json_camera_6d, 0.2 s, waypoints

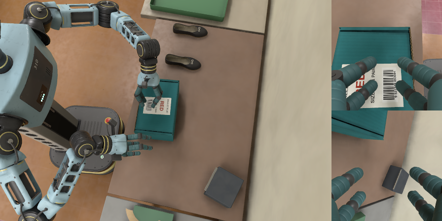R -85 127 966, 79 10 61, 60 -35 -72, 59, tips 19 -38 131, 19 37 131, -19 38 131, -19 -38 131. L -69 -34 1084, -2 86 50, -99 -9 10, 26, tips 19 21 131, 19 -21 131, -19 -21 131, -19 20 131. Base. Camera 1158, -4 -34 -94
{"right": {"position": [-0.085, 0.127, 0.966], "rotation": [-0.141, -0.930, 0.339, 0.601, -0.352, -0.718], "gripper": 0.059, "thumb": [0.019, -0.038, 0.131], "index": [0.019, 0.037, 0.131], "middle": [-0.019, 0.038, 0.131], "ring": [-0.019, -0.038, 0.131]}, "left": {"position": [-0.069, -0.034, 1.084], "rotation": [-0.134, 0.497, -0.857, -0.991, -0.089, 0.104], "gripper": 0.026, "thumb": [0.019, 0.021, 0.131], "index": [0.019, -0.021, 0.131], "middle": [-0.019, -0.021, 0.131], "ring": [-0.019, 0.020, 0.131]}, "base": [0.000, 0.000, 0.000]}

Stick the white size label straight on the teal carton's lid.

{"right": {"position": [-0.085, 0.127, 0.966], "rotation": [-0.141, -0.930, 0.339, 0.601, -0.353, -0.717], "gripper": 0.059, "thumb": [0.019, -0.038, 0.131], "index": [0.019, 0.038, 0.131], "middle": [-0.019, 0.038, 0.131], "ring": [-0.019, -0.038, 0.131]}, "left": {"position": [-0.066, -0.054, 1.075], "rotation": [-0.135, 0.497, -0.857, -0.991, -0.089, 0.104], "gripper": 0.049, "thumb": [0.019, 0.033, 0.131], "index": [0.019, -0.033, 0.131], "middle": [-0.019, -0.033, 0.131], "ring": [-0.019, 0.032, 0.131]}, "base": [0.000, 0.000, 0.000]}
